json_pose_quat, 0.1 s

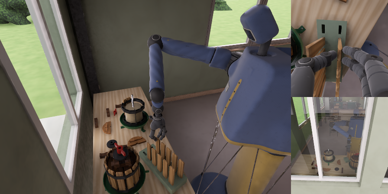R 562 47 217, -1 0 -100, -70 -71 1, 13, tips 0 -18 177, 15 17 178, -15 17 178. Base. Camera 471 882 1095, 17 -83 -54, -98 -18 -4
{"arm": {"position": [0.562, 0.047, 0.217], "rotation": [0.002, 0.926, -0.378, -0.003], "gripper": 0.013, "thumb": [0.000, -0.018, 0.177], "index": [0.015, 0.017, 0.178], "middle": [-0.015, 0.017, 0.178]}, "base": [0.000, 0.000, 0.000]}

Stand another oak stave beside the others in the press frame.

{"arm": {"position": [0.562, 0.047, 0.207], "rotation": [0.001, 0.926, -0.378, -0.002], "gripper": 0.000, "thumb": [0.000, -0.012, 0.177], "index": [0.015, 0.011, 0.178], "middle": [-0.015, 0.012, 0.178]}}
